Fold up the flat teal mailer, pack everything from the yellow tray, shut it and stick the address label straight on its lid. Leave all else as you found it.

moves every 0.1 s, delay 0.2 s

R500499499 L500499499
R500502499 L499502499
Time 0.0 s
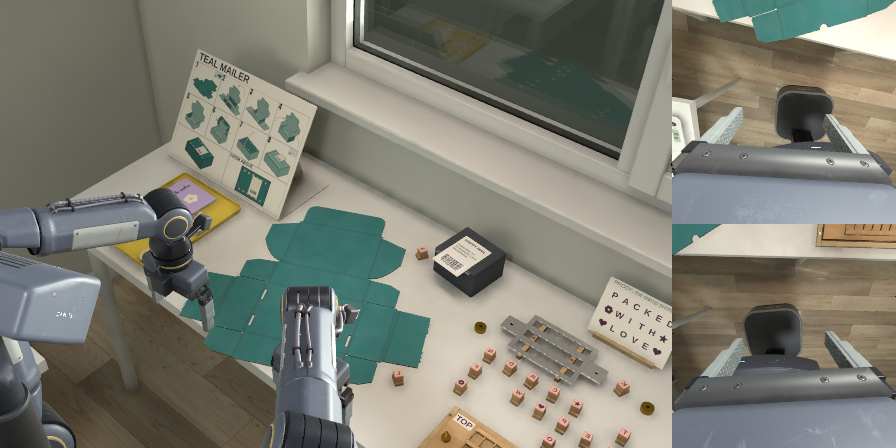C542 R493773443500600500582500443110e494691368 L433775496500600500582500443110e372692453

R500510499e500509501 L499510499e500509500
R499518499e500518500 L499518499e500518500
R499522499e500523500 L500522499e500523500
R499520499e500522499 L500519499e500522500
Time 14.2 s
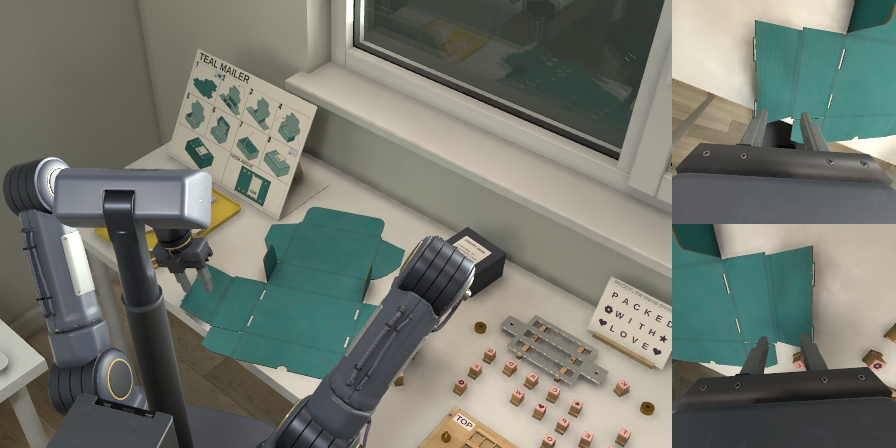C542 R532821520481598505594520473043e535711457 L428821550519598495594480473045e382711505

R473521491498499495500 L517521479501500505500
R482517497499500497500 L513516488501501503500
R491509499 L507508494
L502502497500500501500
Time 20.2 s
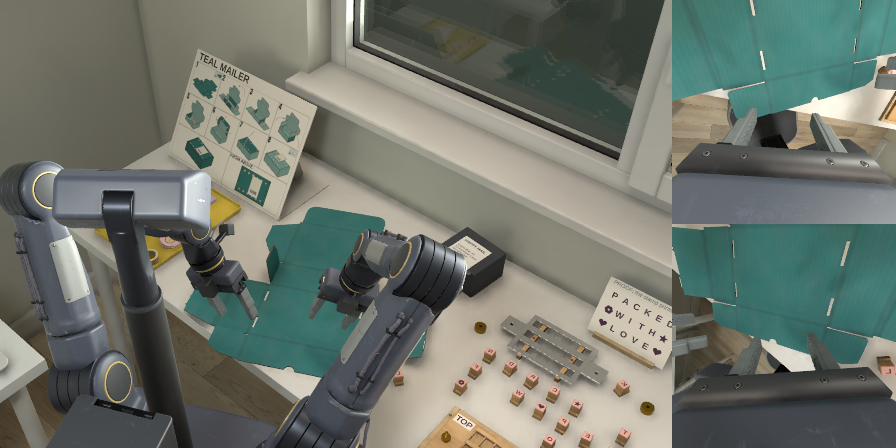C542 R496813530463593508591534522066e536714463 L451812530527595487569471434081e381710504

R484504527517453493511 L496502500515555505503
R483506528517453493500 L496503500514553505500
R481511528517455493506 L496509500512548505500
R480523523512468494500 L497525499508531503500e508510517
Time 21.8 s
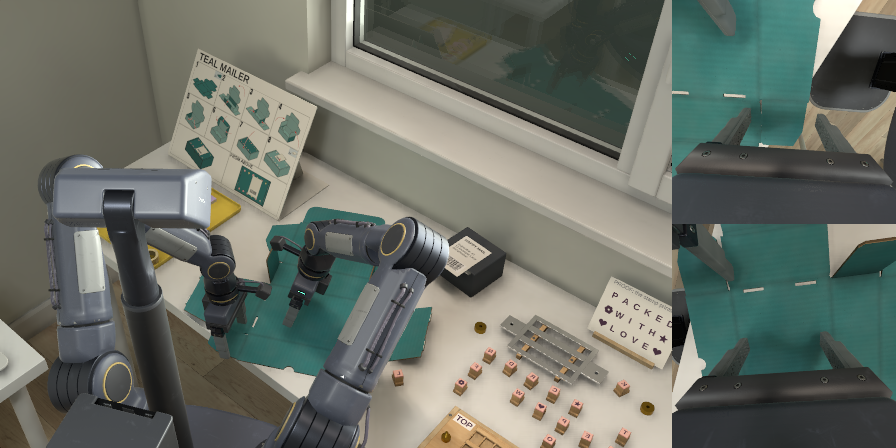C542 R480829550470595509528500596097e533731490 L448831529507600498473500404088e390718517

L495482501495476498500
L492491502491461497478
L491496503489452497500
L491497503489449497492
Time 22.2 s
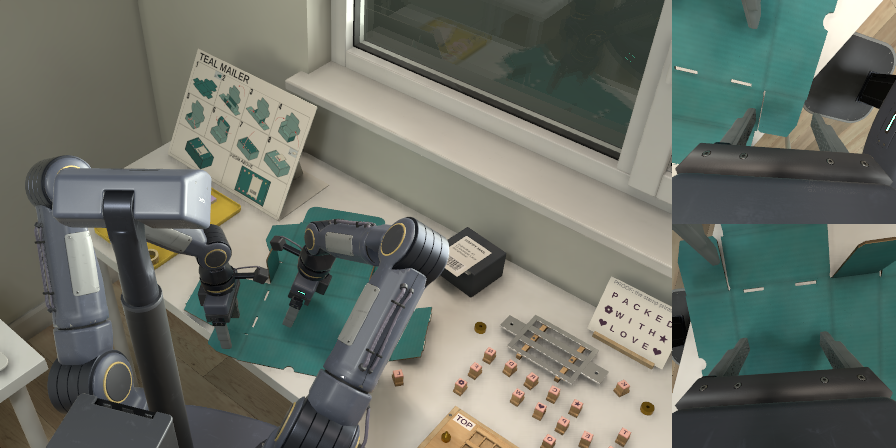C542 R480829550470595509528500596097e534731490 L446825530511599494507493400066e386715512

L491498503489448497500
L490498503489448496492
L490498504489451495500
L490500505489456495494
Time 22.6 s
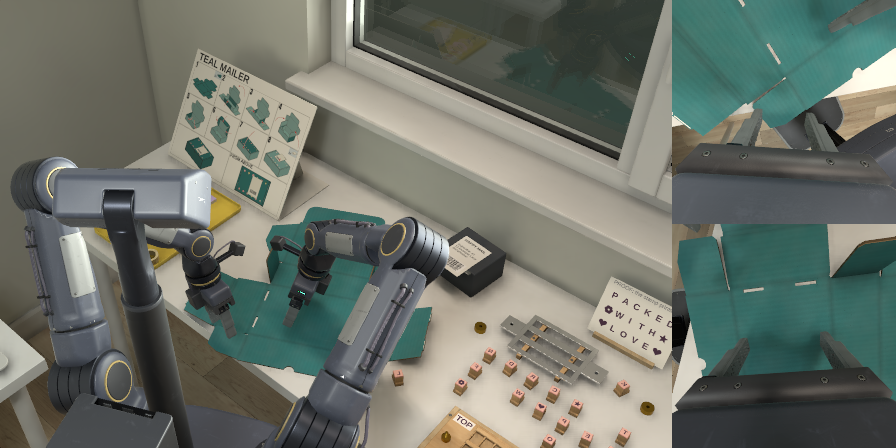C542 R480829550470595509528500596097e534731490 L442824532525596490578474443050e382712508

R500500499 L489505505491471493500
L490508504495487491500
L494506502498496493500
L498502501
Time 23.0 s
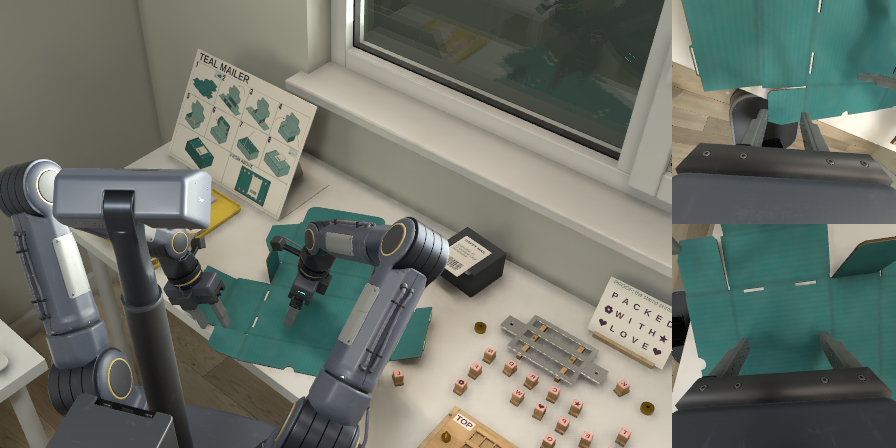C542 R480829550470595509528500596097e534731490 L438826534537592491590462477044e376713507

L500500499
hold
R501498498500500500493
R509494492500499499500 L501500501501501504500
R518490483499499498483 L503502502502501509500
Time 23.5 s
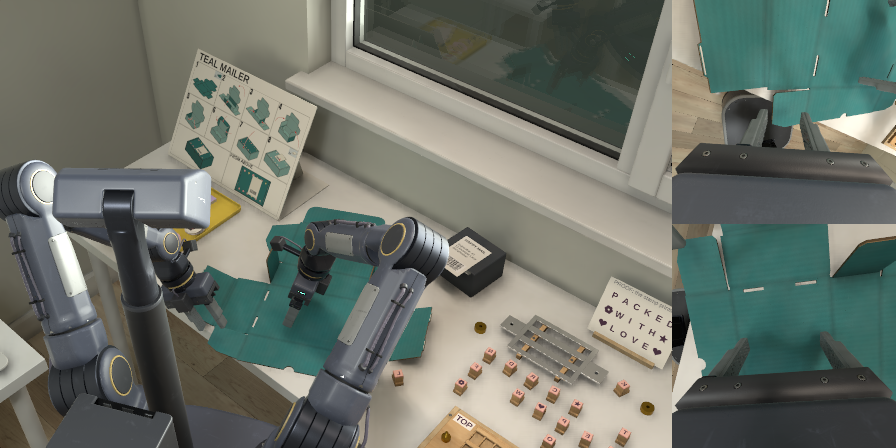C542 R480829550470595509528500596097e534731490 L437827534539591490589459478044e374714507

R528486475498503498500 L504503502503500513500
R534485470497510498491 L504503502504500514500
R536489468493525499500 L503502502504500511500
R534495470490540500493 L502501502503500508500
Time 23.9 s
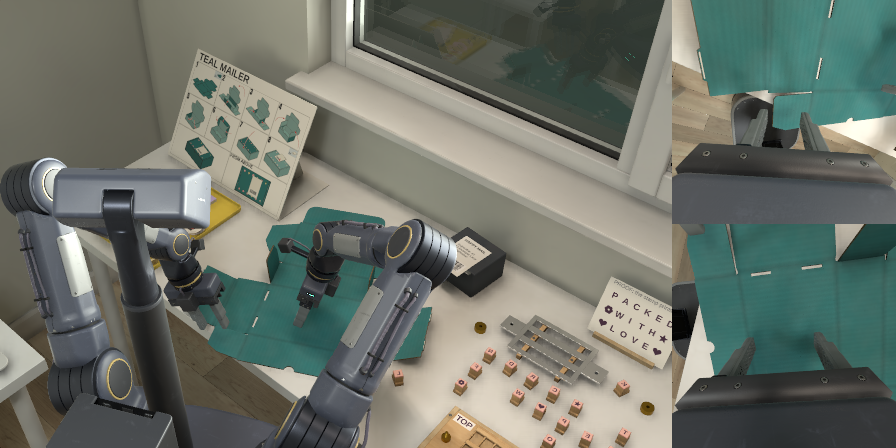C542 R489825543473596508530501595073e538724479 L438828535526596493593473476044e384712508

R531498473488547500500
R529499474488549500492 L500500500
R529500474488550500500
R529500474488549500492
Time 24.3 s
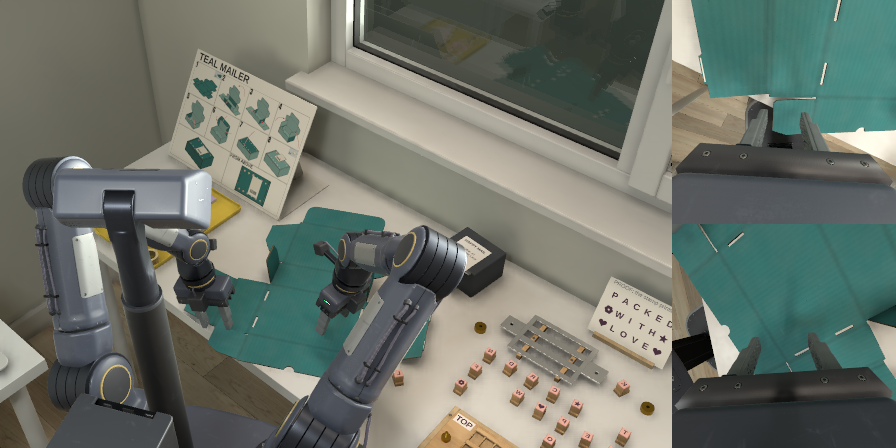C542 R503823530478597508578513562058e536715467 L439829536517598496595483476044e389711508

R531503473488548500500e497492484
R530507474490543500495
R523511481494527500500
R516512489497513500500
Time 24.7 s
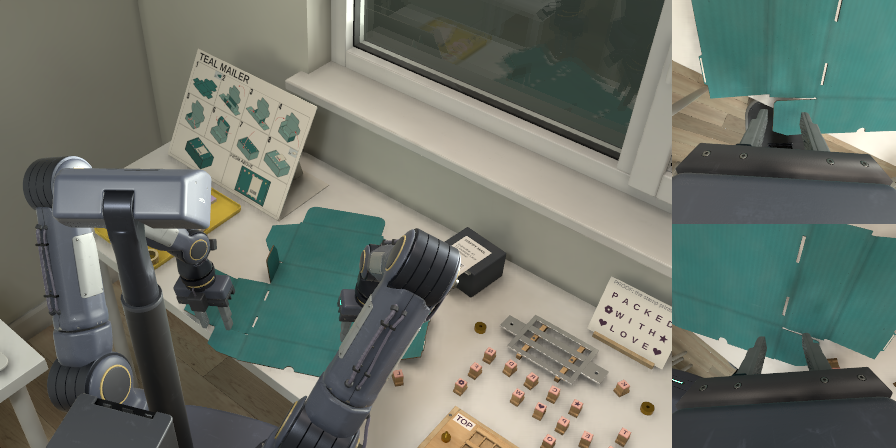C542 R517825518483598505598518487044e534712460 L439829536517598496595483475044e389711508

R507509495
hold
hold
R500499499
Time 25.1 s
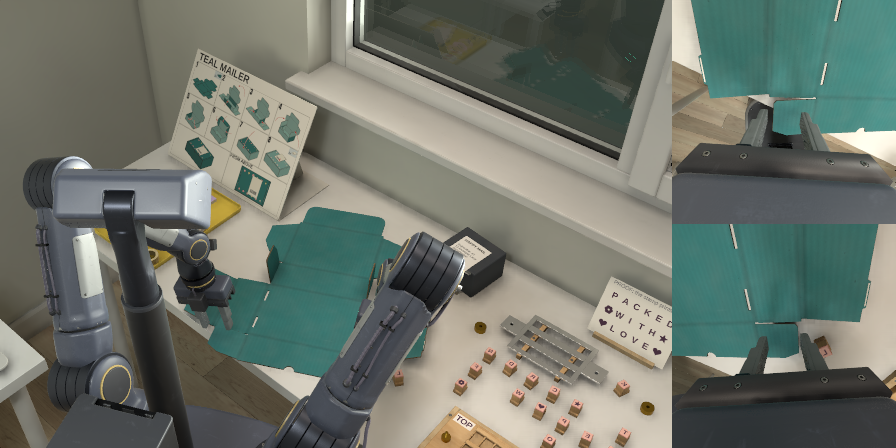C542 R522828516483598504595517475044e535712460 L439829536517598496595483475044e389711508

R500500499 L499500500500500501500
R499507499499500498500 L500506499501500503500
R499514499499500495500 L502513499501500504500
R499516500499499494500 L502515499501500505500
R499513500499500495500 L502513499501500504500
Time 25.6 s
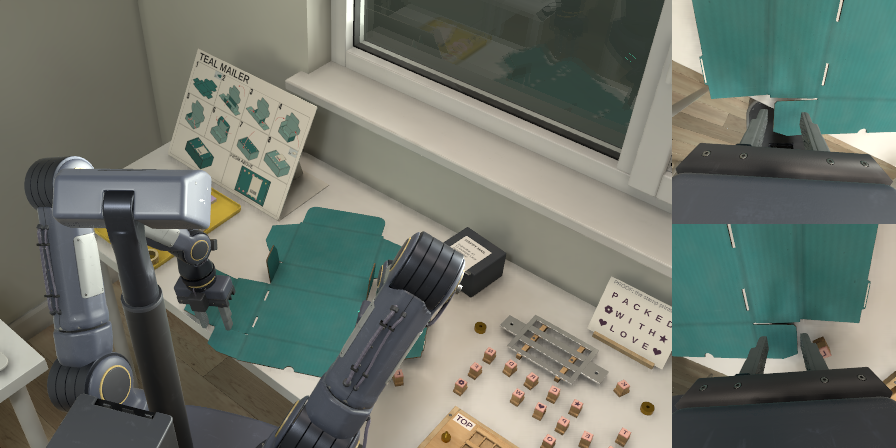C542 R522830515485599503596515475044e534713463 L440831536514599497596485475044e392712510

R497509500 L503508499501500503500
R496506500 L504504498
R496503500 L504501498
R495500500 L504500498
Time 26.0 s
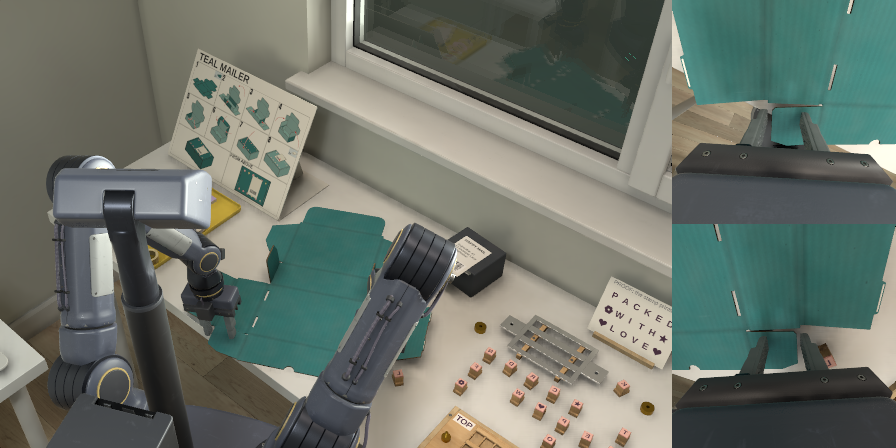C542 R521836516491600502596509475044e533714468 L441836536509600498596491475044e398713512

R495499500 L504499499
R495499500 L504499499
hold
hold
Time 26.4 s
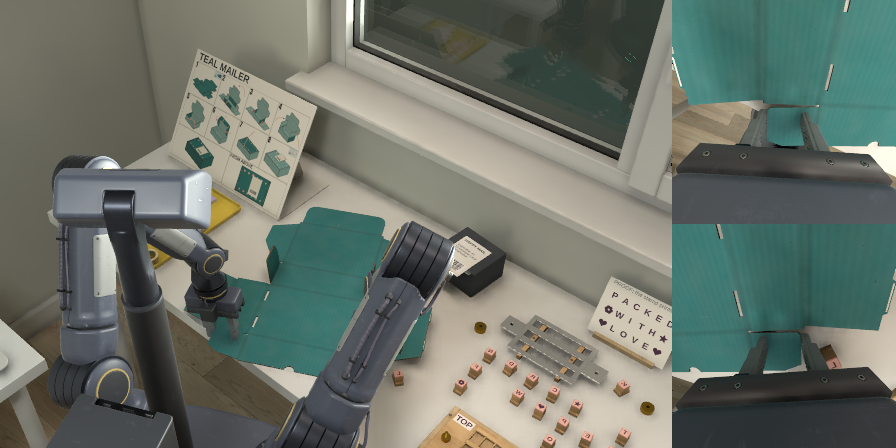C542 R520836516492600502596509475045e532714469 L442836535508600498597491475045e399713512

hold
R495495501501499502500 L504495498500500497500
R494490501501499503500 L505491498500500496500
R493486501501500505500 L506488498499500495500
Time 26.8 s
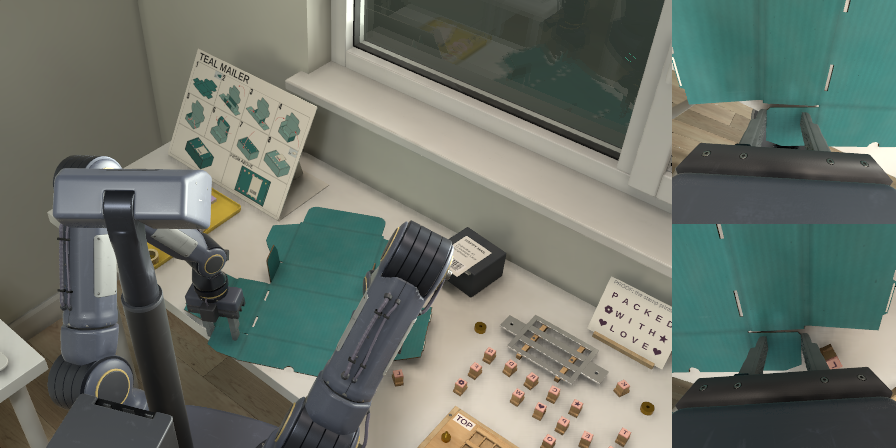C542 R520835516491600502597509476045e532714468 L442835535509600498597491476046e399713511

R492486501502500507500 L507487497499500494500
R491485502503500509500 L509486497498500491500
R490484502503500510500 L510486497497500489500
R488484503503500511500 L512486497497500488500
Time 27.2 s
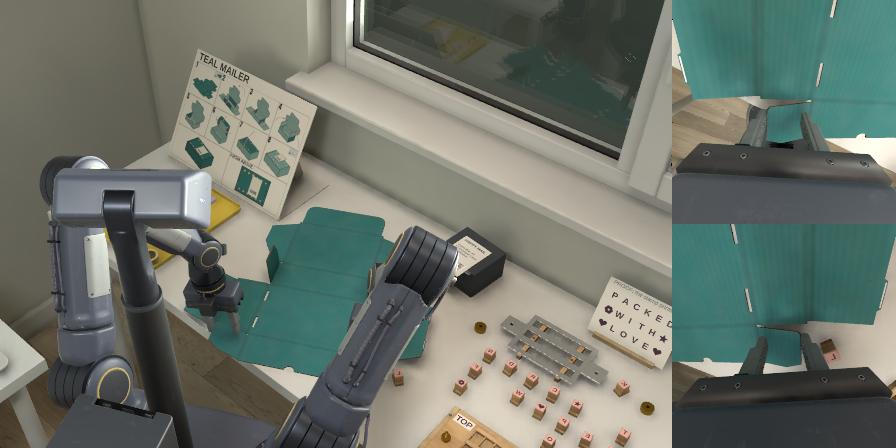C542 R519830516484599504596516475045e534713463 L443830535515599496596484476046e393711509

R488485503503500512500 L511485497497500488500
R488487502504500513500 L511486496497501487500
R488489502504500513500 L510488496497500487500
R491493501502500509500 L506493497498500491500
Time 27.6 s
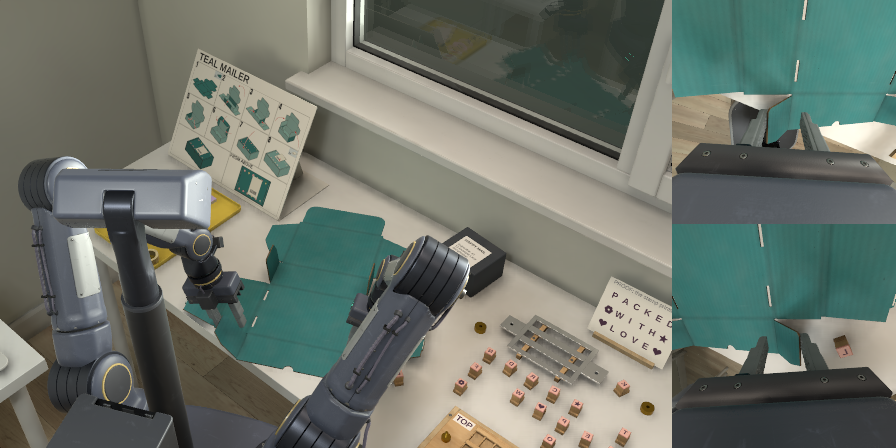C542 R514824517468594508591533477044e537713457 L448824534532594492591467477044e384712508

hold
L500499499
hold
hold
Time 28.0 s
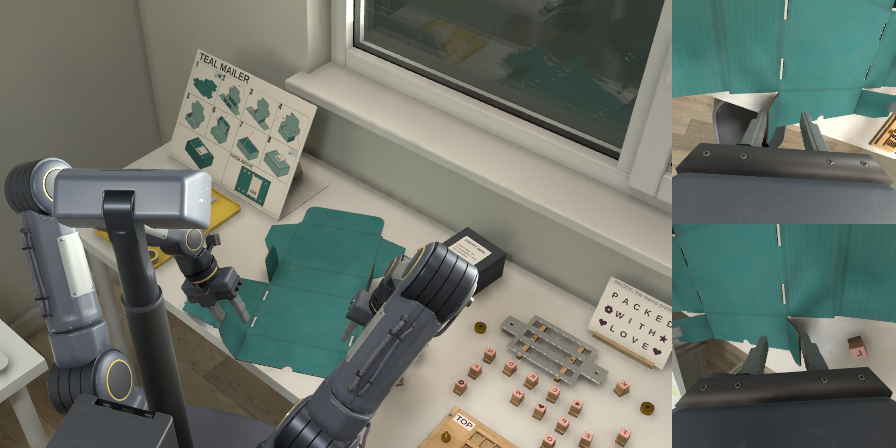C542 R512822518461591510589540477044e539713456 L450822533539591490588459477044e381713509

hold
R493497501501500503500 L506497497499500497500
R486495502502500506500 L513494496498500494500
R482495502502500507500 L517495495498500493500e495506507
R480497503502500506500 L519496494499500494500e497507509
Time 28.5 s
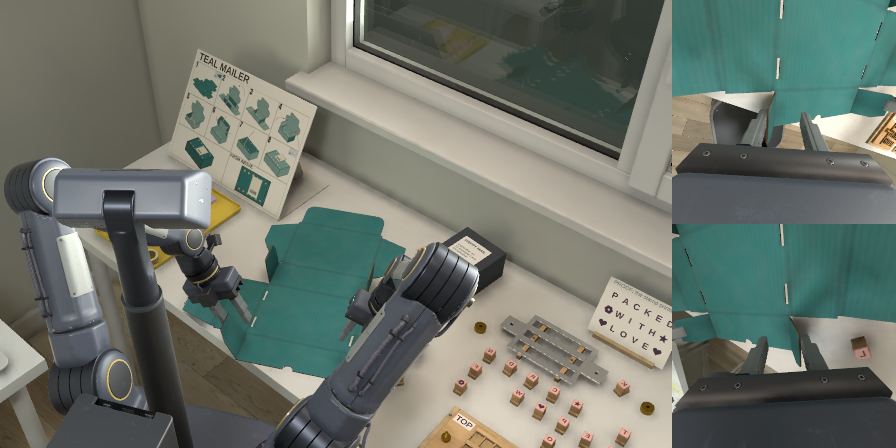C542 R509821518457590511587544478044e540714456 L452821533543590489587456478044e380714509

R478500504501500505500 L520500492499500495500e503506510
R477503504501499503500 L522503492499500496500e510506511
R478507504 L521508493e515507513
R478511504500500501500 L520511494e517507514
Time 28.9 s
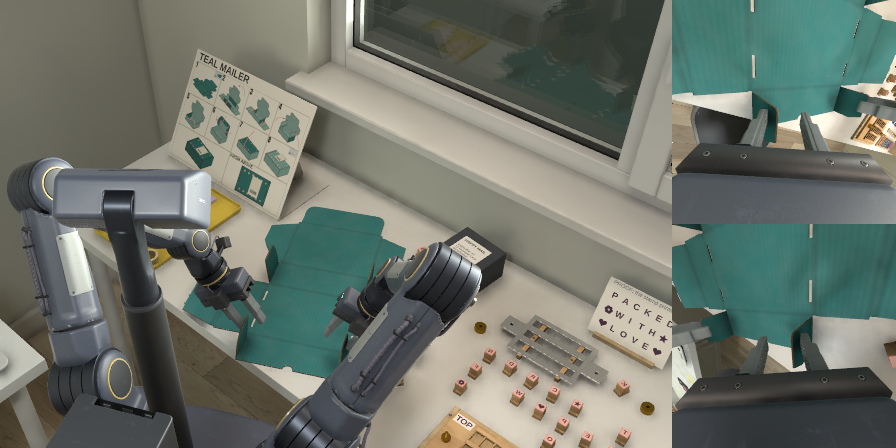C542 R500821520451586512584551479044e541715458 L461821530549586487583449479044e381716513

R482515504 L517515495e518509515
R487517503 L513517496e516510514
R491517502 L509516497e513510513
R494514501 L505514498e509509511
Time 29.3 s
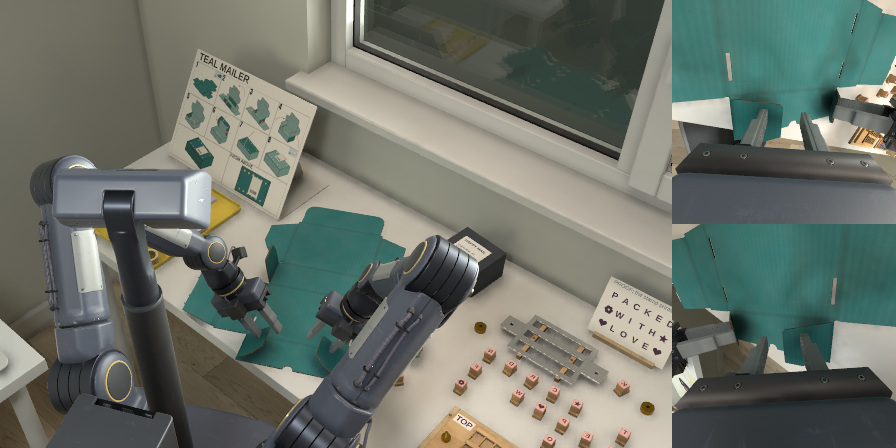C542 R492828522450586512583551479044e541719466 L469828528550586487583449479044e389720519

R497508500 L502508498e505506507
R499501499 L500501499e501502502
R501490498 L498491499e495497495
R505479497 L495480500
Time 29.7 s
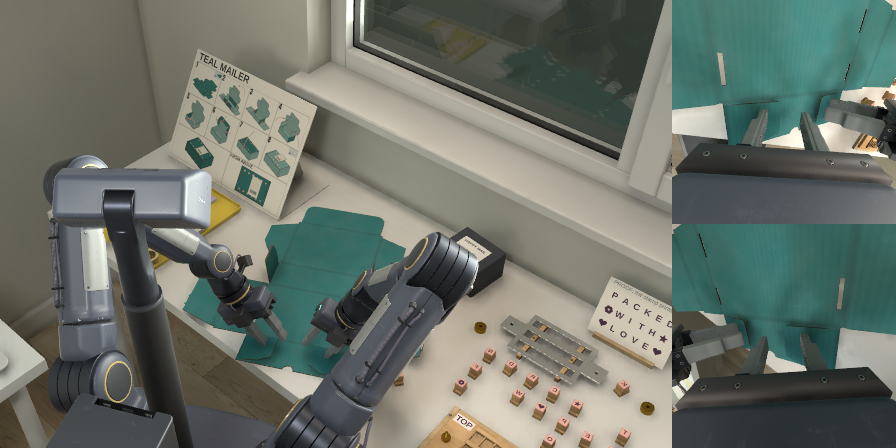C542 R491831522451586512583551479043e542720469 L470831528550586488583449479044e391721521

R511471496 L488471502
R516469496501500499503 L482469504500500501526
R520469501500497494500 L474470505502500507500
R521471507500493489511 L470473504505504512534
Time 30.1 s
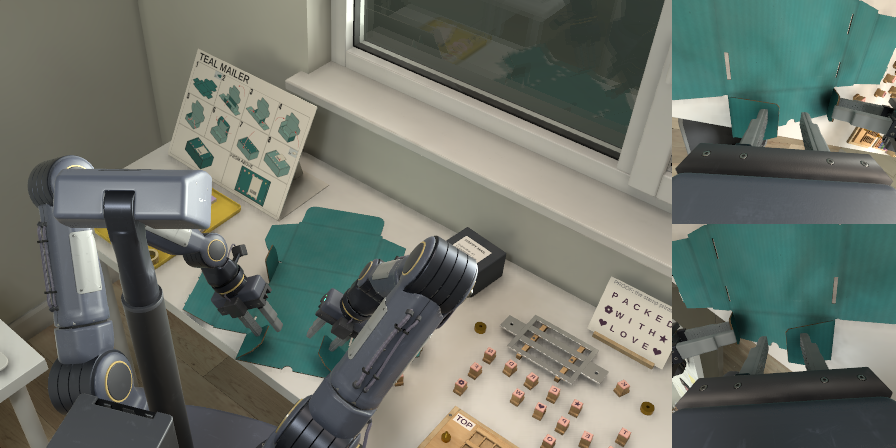C542 R497819521452587513584550479044e539715460 L464819529548587488584450479044e384716514

R510481515506480488500 L475482502509518512500
R497492521512467490515 L483491499512534510519
R488501524514458492500 L490498498513546508500
R485503525516455493511 L494501497514553506503
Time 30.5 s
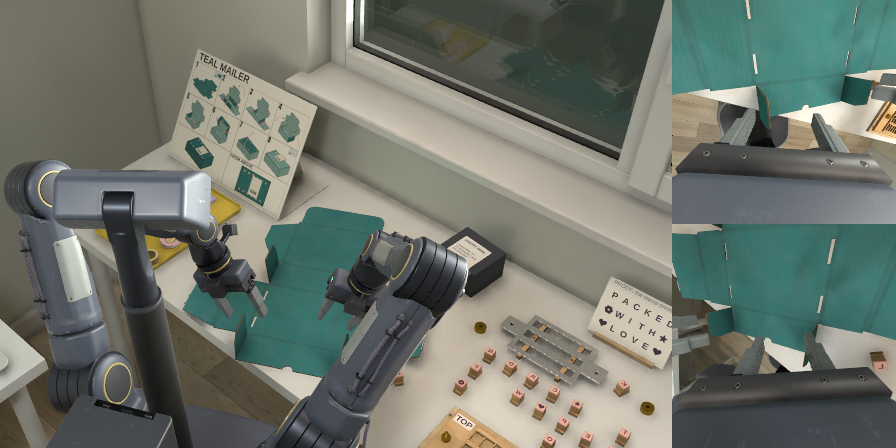C542 R500812527462592509592538508065e536713460 L455812530532594489581467452082e383710504

R484503526517454493500 L495502497515555506500
R483503526517454493512 L495502497515555506503
R482506526517454493500 L495503497514552505500
R481511527516456493506 L495509498512547505500
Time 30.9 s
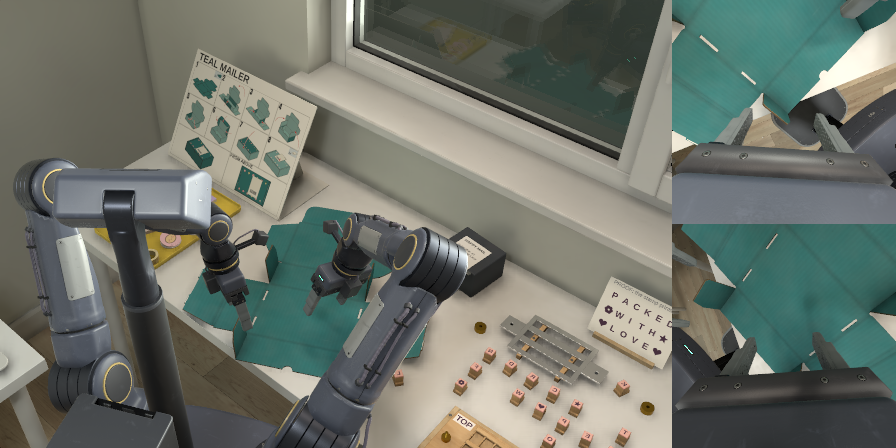C542 R494814538466594506567519571089e537719471 L453813529514599491523488403088e385711507

R479523523512468495500e500524533 L497525498508530503500
R479534517507482497500 L499539498503513501500
R483532510503493499500 L499540497
R489522504 L499530497e512513518
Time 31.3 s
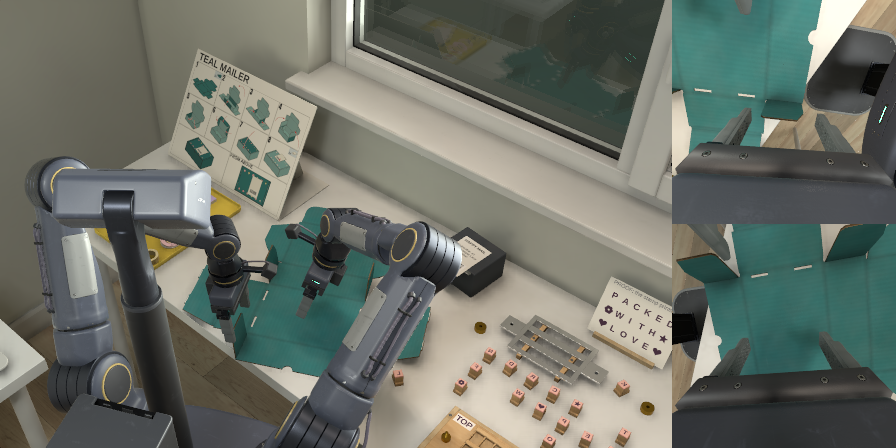C542 R484825549470595507525500597095e537729485 L452825528507600498475500403088e390715513

R495510501 L499516497501500500500e506508511
Le502503504
hold
hold
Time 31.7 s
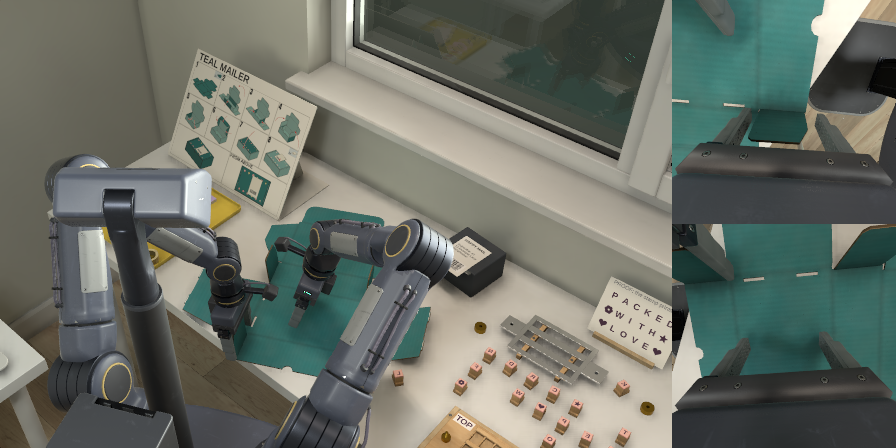C542 R482829550470595507525500597095e535731489 L451832528507600499475500403088e393718518

R499507500 L499501502
R498514500 L498503503
R498516500 L498504504
R499513499 L500503503
